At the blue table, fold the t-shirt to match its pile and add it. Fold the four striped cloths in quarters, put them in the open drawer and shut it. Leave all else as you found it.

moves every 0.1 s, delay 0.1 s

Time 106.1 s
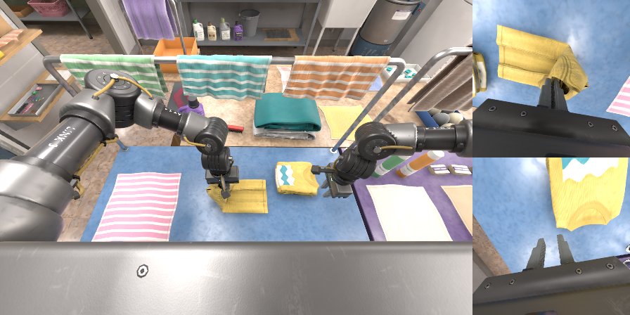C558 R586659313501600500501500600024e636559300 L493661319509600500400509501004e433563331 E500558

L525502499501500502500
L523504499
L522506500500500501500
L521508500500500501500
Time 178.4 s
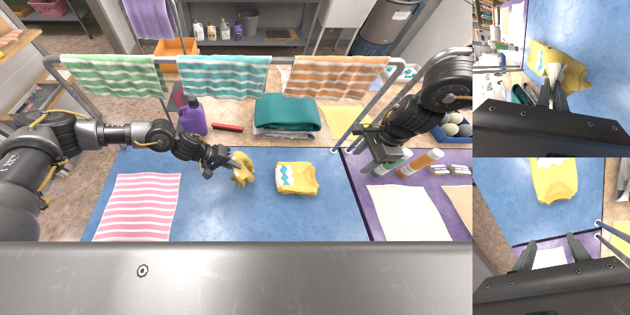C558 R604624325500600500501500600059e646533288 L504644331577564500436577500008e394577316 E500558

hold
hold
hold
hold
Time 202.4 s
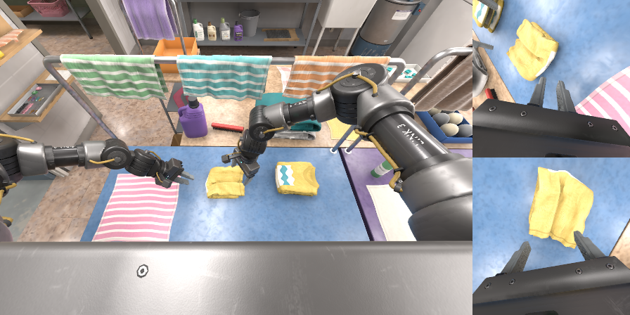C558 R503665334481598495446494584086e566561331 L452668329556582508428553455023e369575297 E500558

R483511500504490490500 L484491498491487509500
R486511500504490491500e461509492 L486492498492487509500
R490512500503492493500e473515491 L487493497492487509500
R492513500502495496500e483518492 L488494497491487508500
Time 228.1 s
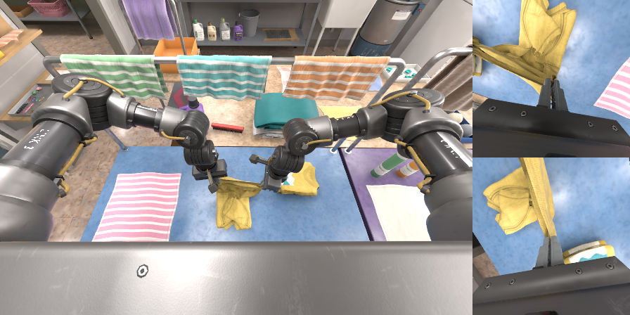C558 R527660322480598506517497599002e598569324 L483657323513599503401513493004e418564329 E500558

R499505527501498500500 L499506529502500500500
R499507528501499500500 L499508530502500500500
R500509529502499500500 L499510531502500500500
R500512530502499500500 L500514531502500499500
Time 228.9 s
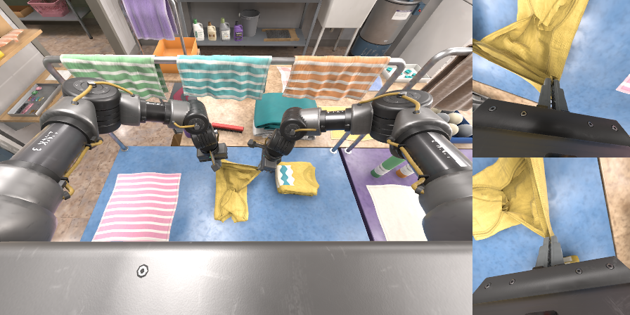C558 R527668345479597509513493599002e594571325 L482666348514599507401514494004e421567329 E500558

R500518523502499499500 L499520524502500500500
R500517520502499500500 L499519521502499500500
R500517518502499500500e487507501 L500519518503500500500
R500517515502498500500 L500518517
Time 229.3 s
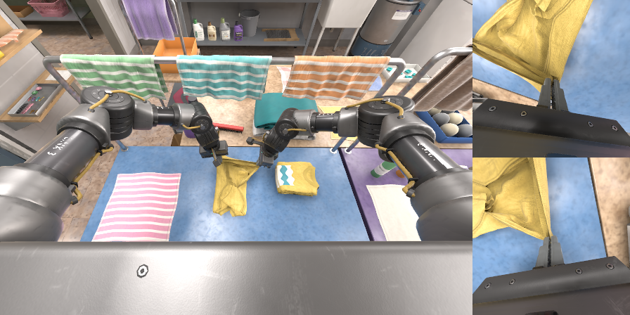C558 R527676355480597511512491599002e589575325 L482674358514599509401515494004e426572328 E500558

R500514514 L500516514502500500500
R500513511501499500500 L499514512502499500500
R500510509501499500500 L499511509502500500500
R500506505 L500507505
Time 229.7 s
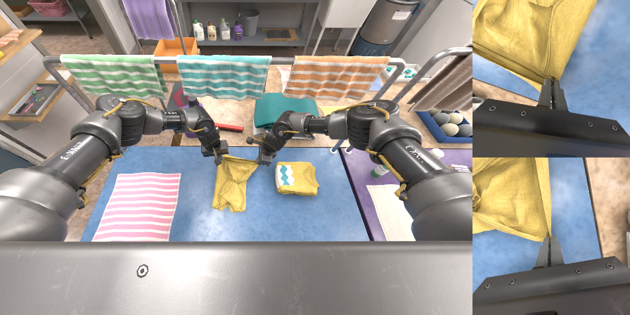C558 R527682360479597512510490599002e584578325 L482681364514598512401515494004e431577327 E500558

R500502501501500500500 L500502502501500500500
R500500499
hold
hold
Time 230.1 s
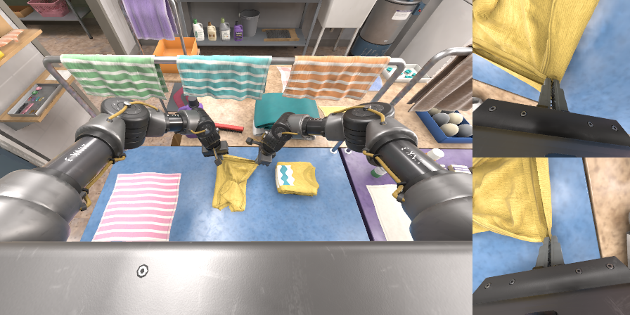C558 R527684362479597513509488599002e583580324 L482683365514598513401515494004e432578326 E500558

R500497501501499499500 L500497501501500500500
R499494502502499499500 L500494501
R499493503502499499500 L500491501502500500500
R499493503502499500500 L500491501
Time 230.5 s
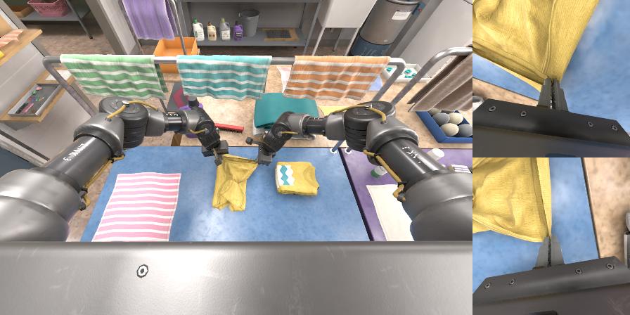C558 R527683362480597514508487599002e583579325 L482682365514598514401515494004e431577327 E500558

R499492502502498500500 L501491501502500500500
R500493502502499500512 L501493501502500500514
R501496503 L501495501
R500498503
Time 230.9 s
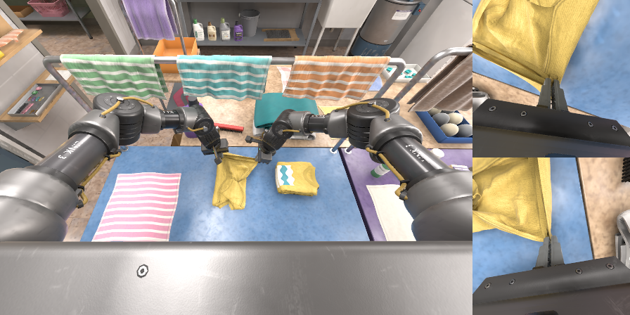C558 R526680363480596517506484599002e584577325 L482679366514598517401515495010e430575327 E500558

R499499503
hold
R500500502
R501500503501499500500 L500500500
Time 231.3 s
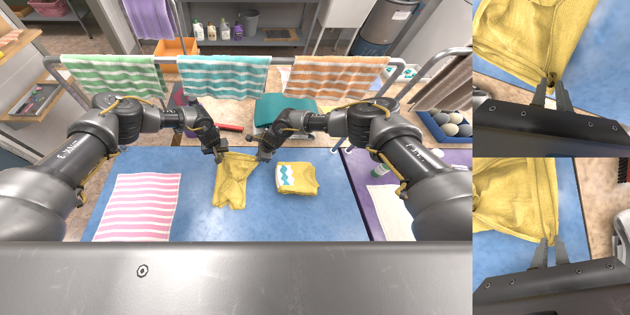C558 R526679364480596517507484599014e584577325 L482678366514597517401515495018e429575327 E500558

R501501505502499500500 L500502503501500500500
R500502508503500500500 L500503506503500500500
R500502510504501500500 L500504509504500500500
R500502513504500500500 L500503512504500500500
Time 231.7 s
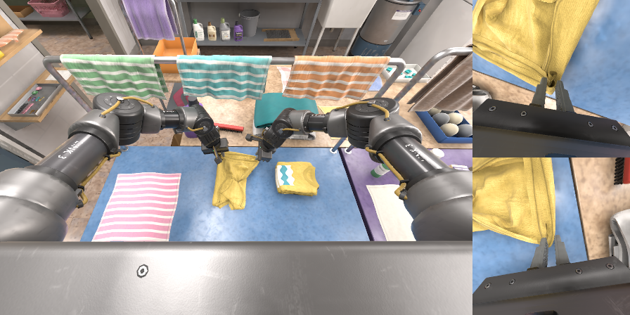C558 R527680366479596519506482598014e583577325 L482679368514597519401515495018e430576327 E500558

R500501514504500500500 L500502513504500500500
R500500514504500500500 L500501513504500500500
R500498514504500500500 L500500512504500500500
R500496513504500500500 L500498512504500500500
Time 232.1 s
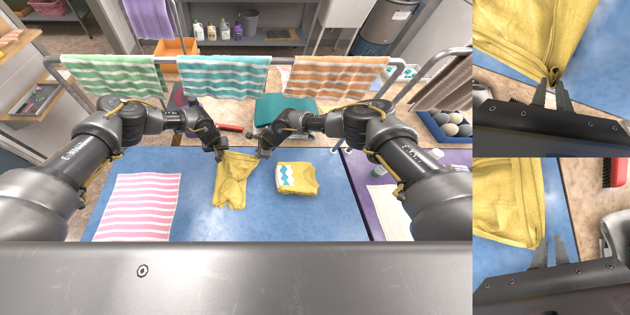C558 R527680372480595525506476597014e582578325 L482680373514596524401516496018e431577327 E500558

R500494511504500500500 L500496509504500500500
R500494508504500500500 L500495507504500500500
L500496504
hold
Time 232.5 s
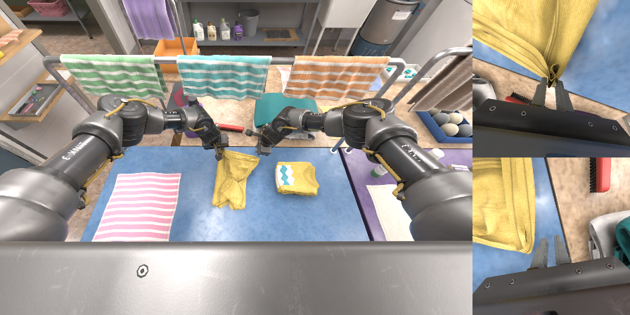C558 R527678376480593530506471596014e582577325 L482679377514594530401516497018e431576327 E500558

hold
hold
R502495497500495498500e501491503 L500497500
R504489494501490496500 L500493499498501501500
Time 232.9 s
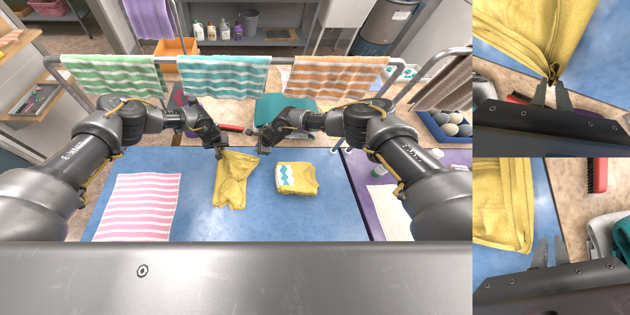C558 R527678377480593530506470595014e582577325 L482678377514594530401516497018e431576327 E500558

R506485492501488495500 L500490499
R506485489500488495540 L501489498497502502500
R505487487500487495540 L501488498497502502500
R503490485500487495540 L502488497497502502500
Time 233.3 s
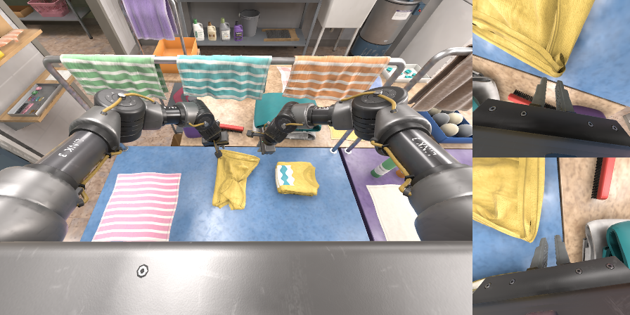C558 R529672373481594528487470594022e585571327 L483674377513595527401514499018e431573328 E500558

R501494481501488495540 L502491496497501501500
R499495477501488495540 L502493495497501501540
R498497472500487495529 L503496493498501501540
R497497469500487495500e500491502 L504497490498502502540
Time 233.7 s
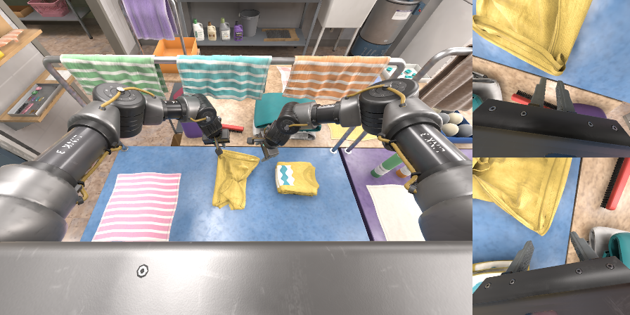C558 R529670365483595526469470590080e587567328 L483671375512597523401512500028e433570329 E500558

R496497466500488495500e499492502 L506497487497502502540
R495497463501488495500e497494502 L508497485497501502540
R495498462501488495500e496496502 L509498483497501501540
R494498461500488495500e492498502 L510499482498502501527
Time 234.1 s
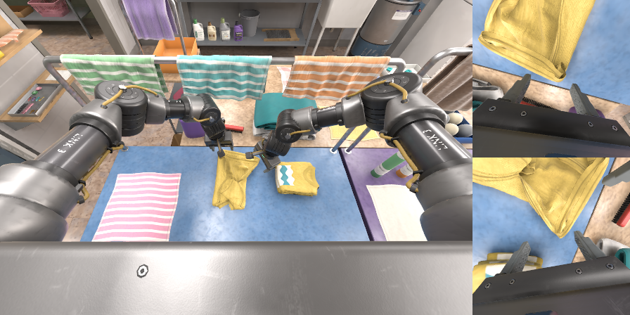C558 R528669350486596524451472583087e587564328 L486670369510598519400510501086e434569329 E500558

R493499463500488495500e489498503 L510499484498502501500
R491500465500488495500 L511500486497501502500
R490500469500487495500 L513501487497501502500
R486501472500487495500 L516502487497501502500
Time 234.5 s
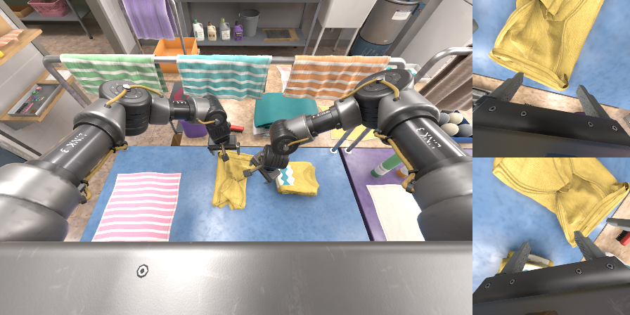C558 R524668336488597522436476573087e583563330 L490669363508598515400508503105e437569330 E500558

R480502475500488495500 L516504488497502501500
R472502476500488495500 L517505489497502501500
R467502478500488495500e454503501 L515506490498501502500
R465503481501488495500e452502499 L514506490498501502500
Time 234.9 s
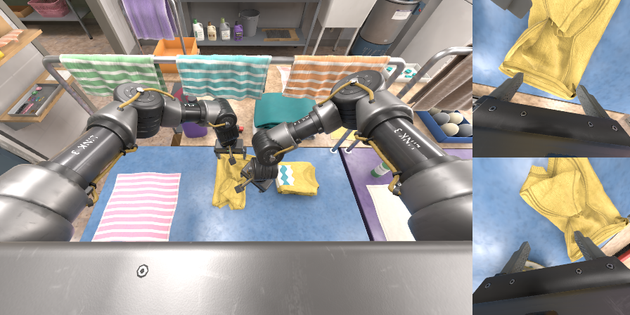C558 R515669325491597521422480560087e570564330 L497671358506599511400506505105e444570329 E500558

R466504483501488495500 L512506492497502501500
R469505485501488495500 L510506495497502501500
R473505487500487495500e468509493 L507507496498502501500
R477505489500487496500e478514492 L504508497498501502500
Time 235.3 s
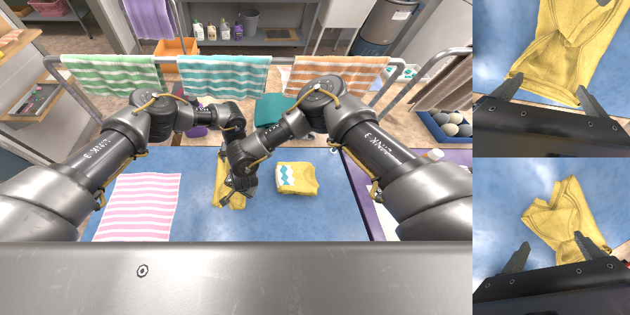C558 R502671319495598521412486545087e552566329 L502674356505600508400504507105e452572327 E500558

R482507491501488496500e484519491 L502509498497501502500
R487510493501488495500e488521491 L501510499497501502500
R490514495501488495500e491523490 L501510499498502501500
R492516496501488495500e493522490 L501510500498502501500
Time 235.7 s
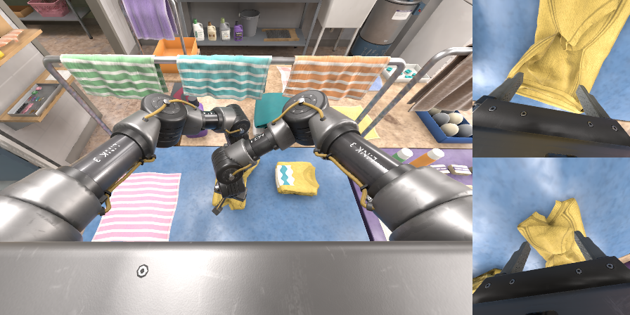C558 R495674315498598520404492528087e544573326 L502678355502600504400502509105e457575325 E500558

R494517497501488495500e492518491 L500510500497501501500
R495515498501488496500e493514492 L500508500498501502500
R497509499500492498500e496509495 L501504500499501501500
R499503499500497499500
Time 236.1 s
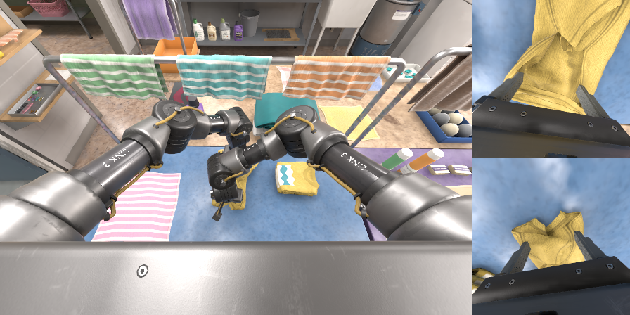C558 R492681314500598521401498512087e541581322 L503681355500600501401500511105e462578323 E500558

hold
hold
hold
R500502500 L499502500
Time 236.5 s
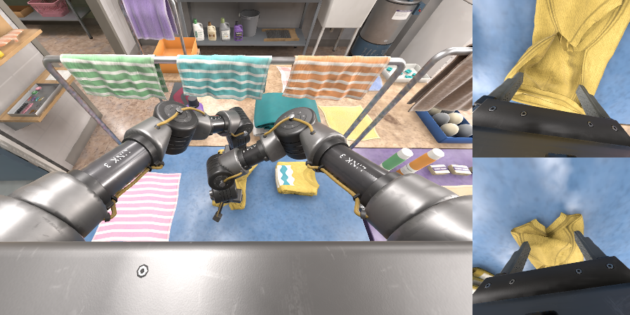C558 R492681314500598521401498511087e540582321 L503681355500600500401500511105e463578322 E500558

R501505501 L498505500
R501507501 L497507500
R500507501 L497507500
R500506500 L498506500
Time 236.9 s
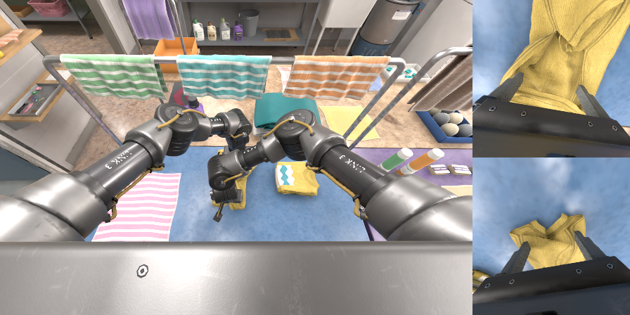C558 R492683314500598521401498511087e540583321 L502683355500600500401500511105e463579322 E500558

R500505500e504509497 L498505501
R500503500
L500501500
R500500500
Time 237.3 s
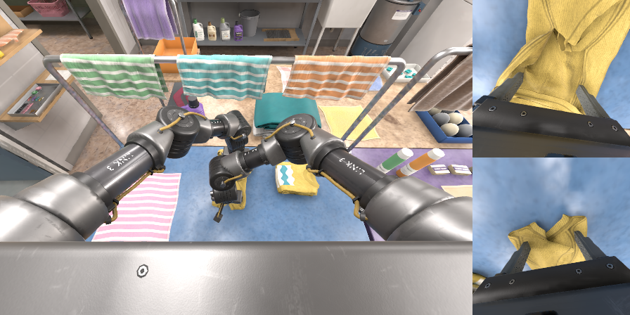C558 R492685314500598521401498511087e541585320 L501685355500600500401500511105e463581321 E500558

hold
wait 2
R500501500
hold
R500501500
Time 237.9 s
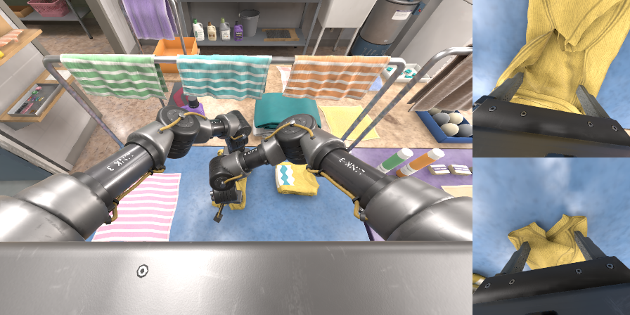C558 R492685314500598521401498511087e541586320 L501685355500600500401500511105e463581321 E500558

hold
R500501500
hold
R500501500
R500501499
R500502496499500500500
R500502494498500500500
R500502492498499500500
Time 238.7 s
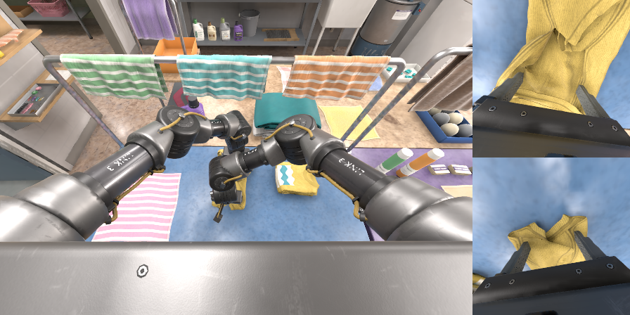C558 R492685314501598521401498511087e541586319 L501685355500600500401500511105e464581321 E500558

R501502490498499501500
R501502489498499501500
R501502488498500500500
R501503487498500500500
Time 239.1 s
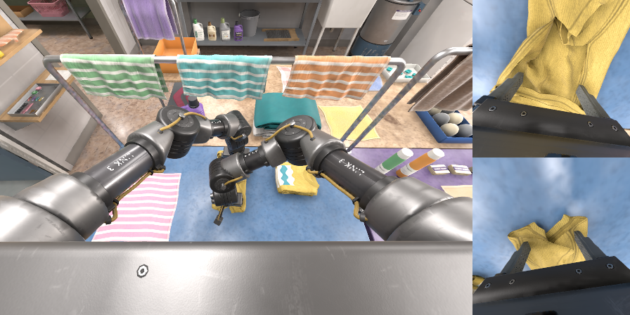C558 R493685311500598518400499510087e541586319 L501685355500600500401500511105e464581321 E500558

R501503486498499500500
R501503486498499501500
R501503485497499501500
R501503485
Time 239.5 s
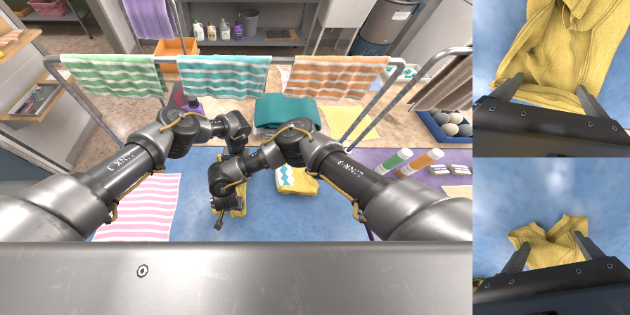C558 R493685306501599516400499509087e541588319 L501685355500600500401500511105e464581321 E500558

R501503485498500500500
R501503484498500500500
R501503484497499501500
R501503484
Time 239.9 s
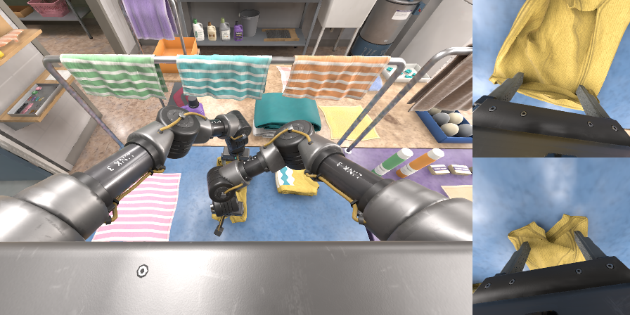C558 R493685300501599514400500508087e540589318 L501685355500600500401500511105e464581321 E500558

R502503484498499500500 L500500500
R502503483498500500500
R501503484497500500500
R501503485
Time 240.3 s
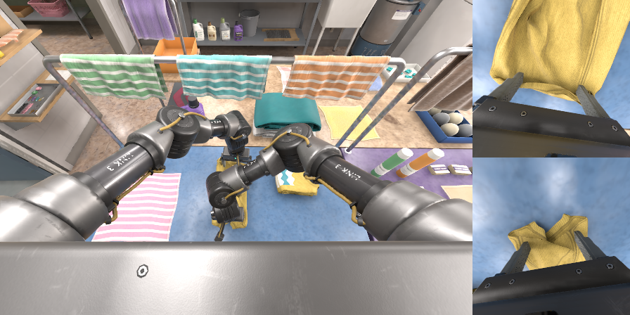C558 R494685295500599511400500507087e540591317 L501685355500600500401500511105e463581321 E500558

R501502485498499500500
R502502485498499500500
R501503487497499500500
R501502487
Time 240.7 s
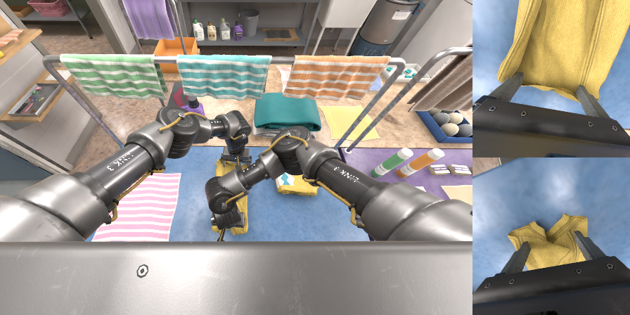C558 R494685289500600509400500507087e539592315 L501685355500600500401500511105e463581321 E500558

R501502488498499500500
R501502489498499500500
R501502491498499500500
R501502491498499500500
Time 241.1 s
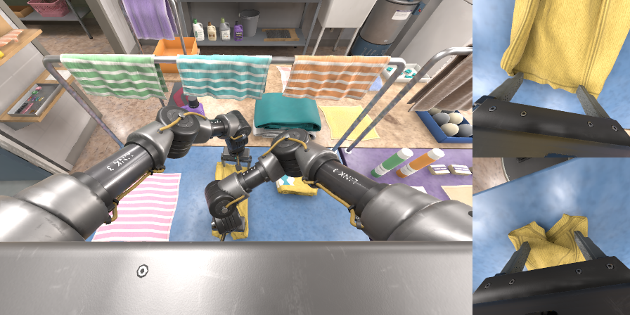C558 R494685285500600506400500505087e539593315 L501685355500600500401500511105e463581321 E500558

R501502493498500500500
hold
R500502497499500500500
hold
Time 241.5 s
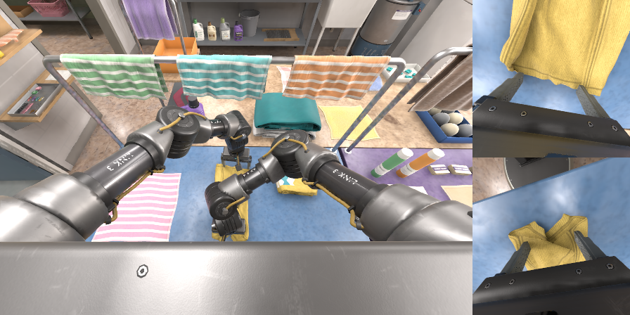C558 R495685283500600504400500505087e539594314 L501685355500600500401500511105e463581321 E500558

hold
R500494499 L500498500
R501487499 L500495501
R501483500 L500493502
R501482501e495483508 L500492502
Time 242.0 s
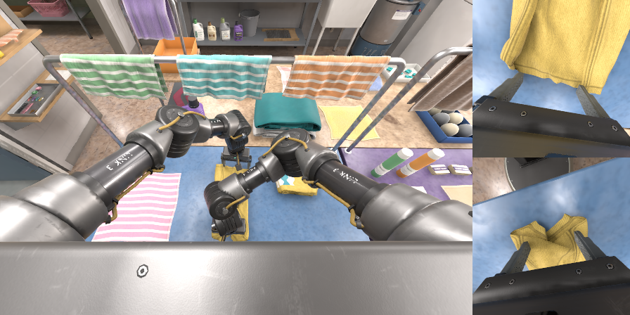C558 R495683282500600504400500505087e539593315 L501684355500600500401500511105e463580322 E500558

R502483502500503501500e496480510 L500491502
R503485503499507501500e501482510 L499491501
R508487505498510502500e512488510 L499491501
R514488508497512502496e521489511 L499491502500499500500
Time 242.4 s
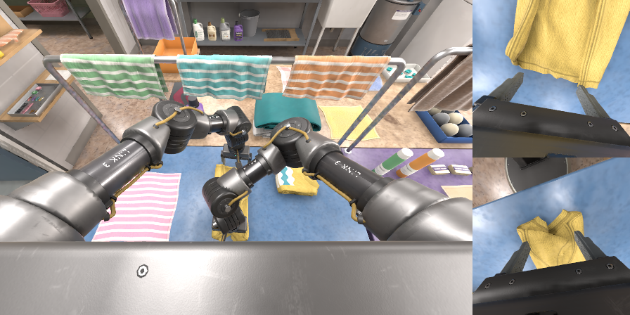C558 R496676283499600503400499509087e539586319 L501681356500600500401500511105e462577323 E500558

R521489513497514502500e527483515 L499492501499495499500
R526489517498514502500e532480516 L499493500498490498495
R529491520498514503496e541484514 L496494500498487498500
R530493522498514503500 L493494500498487497495
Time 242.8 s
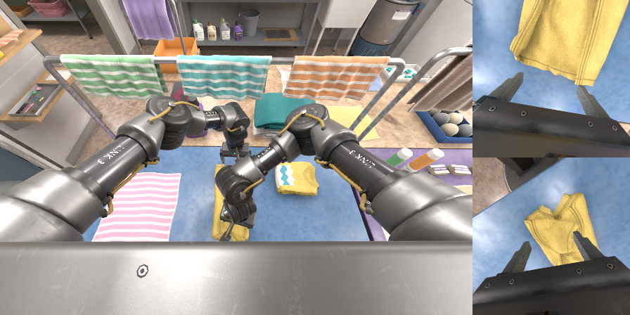C558 R503672288496600500404496528083e549580324 L501678356502600499400502504101e459576324 E500558

R528496524498514502496 L490494499498487497500
R525498525498514502500 L487494499498486497495
R522500525497513503496 L485495498498486497500
R522500527498513503500 L484496498498487497495
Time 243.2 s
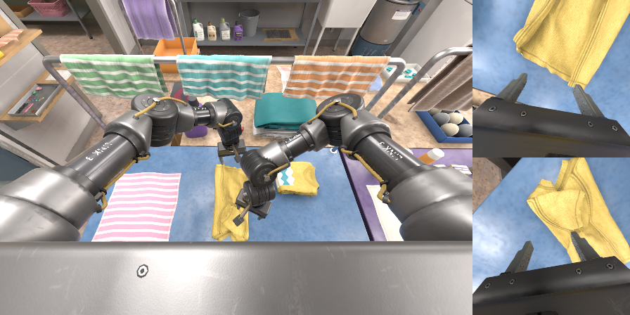C558 R514669297493600499412494546075e567576327 L497675356506600498401506485091e450575326 E500558

R522500529498514502496 L484497498498487498500
R522501531498514502500 L484497498498487498495e476497502
R520501532498514503496 L485498498498487497500e475499501
R518501531498513503500 L485498499498487497495
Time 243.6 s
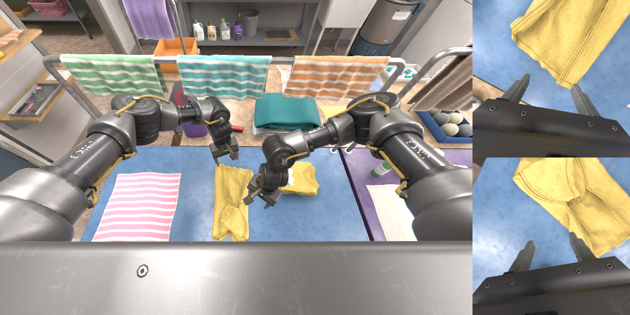C558 R524670309489599497423493563067e585574326 L490674356510599497406508466081e440575328 E500558

R516502532498514503496 L486500498498487497500
R513502532498514502500 L486500498498487497495
R511502530498514502496 L488500498498487497500
R507501529498514503500e509496498 L488500498498487497495
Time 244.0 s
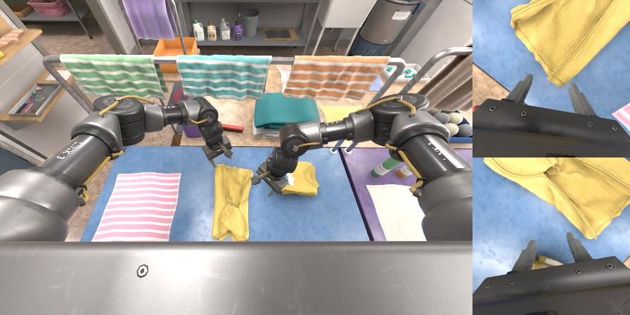C558 R530670322484599497437493577059e595573324 L485673355515599496415511449071e430576327 E500558

R505502527498514503496 L489501498498487497500
R502502525498513502500 L490501497498487498495
R501503523498514502496 L491501498498487498500
R500503522498514502500 L492501498498487497495
